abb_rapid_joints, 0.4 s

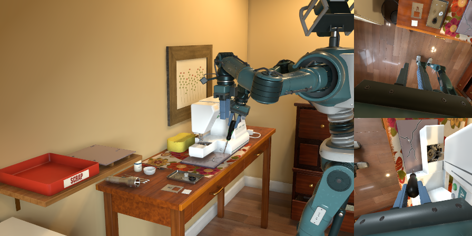R joints 86 35 -103 101 -114 71 157, 508 -136 948, 30 -3 -95, 95 10 29, 25. L joints 81 77 -68 123 96 -102 46, 357 328 1098, 0 0 -100, -1 -100 0, 23. Torso joints 471. Base. Camera -177 1588 1382, 50 -84 -21, -86 -51 -2
T_ROB_R: MoveAbsJ [86.1,34.7,-103.1,100.6,-113.7,71.0,156.8], vmax, fine, tool0;
T_ROB_R: g_MoveTo 25.3;
T_ROB_L: MoveAbsJ [81.5,76.6,-68.3,122.7,95.5,-102.3,46.0], vmax, fine, tool0;
T_ROB_L: g_MoveTo 23.3;
Set_torso [470.8];
Set_base [0.0,0.0,0.0];

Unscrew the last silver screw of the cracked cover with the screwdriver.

T_ROB_R: MoveAbsJ [86.2,35.0,-103.0,100.7,-113.5,71.0,156.5], vmax, fine, tool0;
T_ROB_R: g_MoveTo 0.3;
Set_base [0.0,-0.1,0.0];
